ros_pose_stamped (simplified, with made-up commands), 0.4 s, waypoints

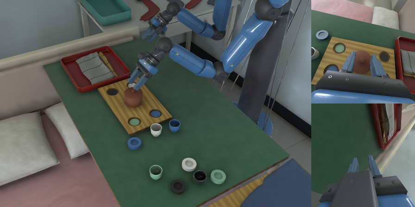R 502 -236 87, 67 0 -75, 75 0 67, 33. L 665 198 128, 68 21 -70, 29 -96 0, 44. Base. Camera 884 1376 1097, -20 -71 -67, -97 25 2
right_pose: {position: {x: 0.5021, y: -0.2355, z: 0.0867}, orientation: {x: 0.660, y: 0.661, z: 0.253, w: 0.251}}
right_gripper: {position: 0.0326}
left_pose: {position: {x: 0.6645, y: 0.1985, z: 0.1280}, orientation: {x: -0.913, y: -0.136, z: -0.381, w: 0.058}}
left_gripper: {position: 0.0445}
base: {forward: 0.0000, left: 0.0000, turn_left: 0.000}

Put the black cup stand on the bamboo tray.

right_pose: {position: {x: 0.5021, y: -0.2354, z: 0.0866}, orientation: {x: 0.660, y: 0.661, z: 0.253, w: 0.251}}
left_pose: {position: {x: 0.6647, y: 0.1981, z: 0.1305}, orientation: {x: -0.914, y: -0.135, z: -0.379, w: 0.058}}
base: {forward: 0.0001, left: -0.0001, turn_left: 0.000}
